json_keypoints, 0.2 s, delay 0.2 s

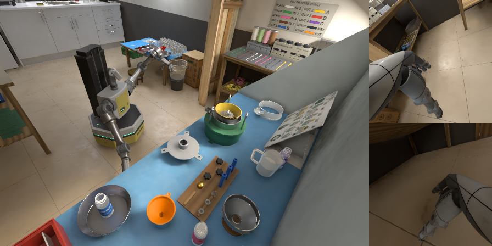R 663 -780 48, 74 -27 -62, -34 -94 0, 72, tips 9 -10 133, 16 110 135, 7 47 80, -11 44 71. L 384 554 597, 0 0 -100, -100 0 0, 104, tips 9 10 133, 25 -112 135, 7 -113 135, -11 -113 131. Base. Camera 1028 -1278 1464, -15 75 -65, 96 25 7
{"right": {"points": [573.9, -747.2, 122.1, 678.5, -736.6, 48.1, 646.8, -823.1, 48.3], "thumb": [8.8, -9.8, 133.1], "index": [16.0, 110.2, 134.9], "middle": [7.1, 46.9, 80.5], "ring": [-10.6, 43.9, 71.1]}, "left": {"points": [384.7, 554.1, 716.6, 322.6, 553.8, 596.7, 446.3, 553.8, 596.5], "thumb": [8.8, 9.9, 133.1], "index": [24.9, -112.4, 134.9], "middle": [6.5, -112.6, 135.3], "ring": [-11.3, -113.3, 131.3]}, "base": [0.0, 0.0, 0.000]}

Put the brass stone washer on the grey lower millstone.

{"right": {"points": [573.7, -747.3, 121.9, 678.3, -736.5, 47.9, 646.6, -823.2, 48.1], "thumb": [8.3, -9.8, 133.2], "index": [15.9, 112.3, 134.6], "middle": [7.1, 46.9, 80.6], "ring": [-10.6, 43.9, 71.2]}, "left": {"points": [385.0, 554.5, 717.0, 322.9, 554.1, 597.1, 446.6, 554.1, 596.8]}, "base": [-4.5, -9.4, 0.200]}
